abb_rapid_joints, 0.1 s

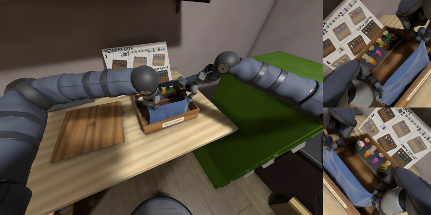R joints 90 47 -81 103 84 -64 19, 555 -124 947, -5 3 -100, 77 64 -2, 0, tips 14 42 123, 17 55 124, 6 45 63, -10 43 56, -22 42 51. L joints 92 26 -83 116 60 -96 91, 493 26 946, -2 -5 -100, -100 -7 3, 0, tips 15 -42 123, 16 -56 124, 7 -45 62, -10 -43 56, -22 -42 51. Torso joints 590. Base. Head 0 45. Camera 131 0 1304, 71 0 -71, 0 -100 0
T_ROB_R: MoveAbsJ [90.4,47.1,-81.2,103.4,84.4,-63.7,18.9], vmax, fine, tool0;
T_ROB_R: g_MoveTo 0.0;
T_ROB_R: Set_thumb [14.4,41.7,123.0];
T_ROB_R: Set_index [16.7,54.7,124.1];
T_ROB_R: Set_middle [6.2,44.6,63.0];
T_ROB_R: Set_ring [-10.0,42.9,56.2];
T_ROB_R: Set_little [-22.1,41.8,50.9];
T_ROB_L: MoveAbsJ [92.2,26.0,-82.6,116.0,59.8,-95.7,91.5], vmax, fine, tool0;
T_ROB_L: g_MoveTo 0.0;
T_ROB_L: Set_thumb [15.2,-41.7,122.7];
T_ROB_L: Set_index [16.2,-55.8,124.2];
T_ROB_L: Set_middle [6.5,-45.4,62.4];
T_ROB_L: Set_ring [-9.8,-42.8,56.4];
T_ROB_L: Set_little [-21.6,-41.6,51.0];
Set_torso [589.9];
Set_base [0.0,0.0,0.0];
Set_head [0.1,45.1];

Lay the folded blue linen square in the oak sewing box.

T_ROB_R: MoveAbsJ [89.1,47.8,-81.6,104.5,83.3,-62.7,19.2], vmax, fine, tool0;
T_ROB_R: Set_thumb [17.6,55.9,117.0];
T_ROB_R: Set_index [19.3,39.4,117.3];
T_ROB_R: Set_middle [6.1,44.5,63.7];
T_ROB_R: Set_ring [-10.1,43.0,56.1];
T_ROB_R: Set_little [-21.5,41.8,51.5];
T_ROB_L: MoveAbsJ [91.0,25.9,-83.5,116.8,58.4,-95.4,92.5], vmax, fine, tool0;
T_ROB_L: Set_thumb [17.6,-55.1,117.4];
T_ROB_L: Set_index [18.9,-39.9,117.3];
T_ROB_L: Set_middle [6.5,-45.5,62.4];
T_ROB_L: Set_ring [-9.9,-43.0,56.9];
T_ROB_L: Set_little [-21.2,-41.5,51.7];
Set_base [0.1,0.0,0.0];
Set_head [0.2,45.1];
